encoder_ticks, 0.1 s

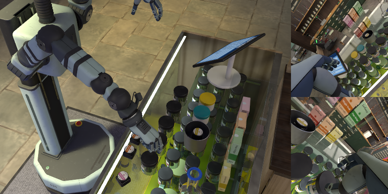R joints 140 7 -14 75 -3 -22 4, 662 -349 114, 9 -2 -100, 96 -26 10, 30, tips 13 10 105, 13 69 106, 5 36 62, -8 34 55. L joints 167 -5 43 66 60 -56 -21, 486 33 348, 0 0 -100, -100 0 0, 81, tips 13 10 103, 18 -89 104, 3 -89 105, -11 -90 102. Torso joints 706. Camera 874 -913 975, -26 64 -72, 93 38 0
3645,2128,1888,2903,2012,1798,2090,30,13,10,105,13,69,106,5,36,62,-8,34,55,3944,1988,2541,2794,2728,1413,1811,81,13,10,103,18,-89,104,3,-89,105,-11,-90,102,706

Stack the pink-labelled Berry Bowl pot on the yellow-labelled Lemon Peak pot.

3687,2168,1845,2962,2005,1806,2063,33,13,8,105,12,70,106,5,36,62,-8,34,55,3944,1988,2541,2794,2728,1414,1811,81,13,10,103,18,-89,104,3,-89,105,-11,-90,102,706
